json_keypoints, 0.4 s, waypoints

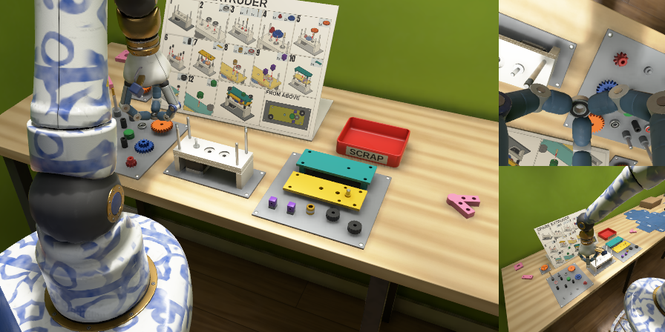R 452 102 120, 2 0 -100, 26 97 1, 16, tips 0 -18 132, 13 7 132, -12 7 132. Base. Camera -343 -363 694, 75 25 -62, 31 -95 -1
{"arm": {"points": [449.3, 102.1, 239.7, 447.0, 85.2, 119.5, 456.2, 119.7, 119.8], "thumb": [0.0, -18.4, 131.8], "index": [13.3, 7.2, 132.3], "middle": [-12.1, 7.1, 132.2]}, "base": [0.0, 0.0, 0.000]}

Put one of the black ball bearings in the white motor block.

{"arm": {"points": [456.6, 13.1, 249.3, 453.4, 3.4, 129.3, 463.4, 21.6, 129.4], "thumb": [0.0, -10.2, 126.7], "index": [0.5, 0.7, 123.0], "middle": [-0.3, 0.3, 123.5]}, "base": [0.2, 0.0, 0.000]}
